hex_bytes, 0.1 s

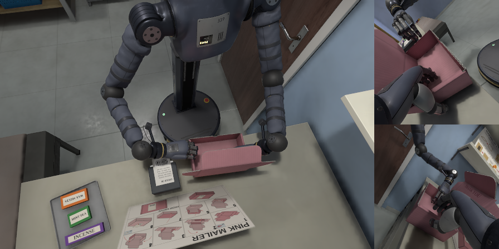R 37 829 230, 45 89 6, 88 -45 13, 24, tips 15 28 125, 21 66 126, 4 66 125, -12 67 121, -27 69 109. L 269 902 225, 3 100 -1, 99 -3 13, 71, tips 15 -3 124, 21 -89 125, 4 -89 125, -13 -91 122, -28 -92 108. Base. Camera 1739, 3 92 39, 100 -4 0

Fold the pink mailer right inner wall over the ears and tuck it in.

7FE7D98397D07F3812C108008008008008008008008008008008008008008008008008008008008008003A7800800800800800800800800800800800800800800800800800800
